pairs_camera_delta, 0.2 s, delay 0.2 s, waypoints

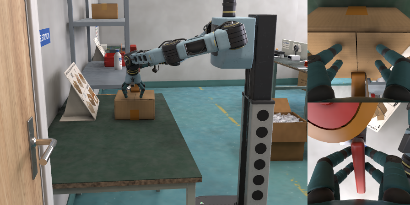R -107 -238 1994, -100 1 0, 0 66 -75, 15, tips 19 -16 130, 19 15 130, -19 17 130, -19 -14 130. L -109 -47 1982, 1 81 59, -100 1 0, 63, tips 18 40 131, 19 -39 130, -19 -43 131, -19 43 131. Base. Camera 1328, -1 -97 -25

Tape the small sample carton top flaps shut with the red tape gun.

R: position x=-1 y=+1 z=-3 rotation rx=-1.7 ry=-0.1 rz=-0.2 grip=-15 thumb thumb_x=+0 thumb_y=+30 thumb_z=-16 index index_x=-2 index_y=-38 index_z=-27 middle middle_x=-2 middle_y=-44 middle_z=-32 ring ring_x=-1 ring_y=+41 ring_z=-33 | L: position x=-1 y=+3 z=+1 rotation rx=+0.3 ry=-0.5 rz=-0.2 grip=+6 thumb thumb_x=+0 thumb_y=+2 thumb_z=+1 index index_x=+0 index_y=-3 index_z=+1 middle middle_x=+0 middle_y=+0 middle_z=+0 ring ring_x=+0 ring_y=+0 ring_z=+0 | base forward=+0 left=+0 turn_left=-0.1
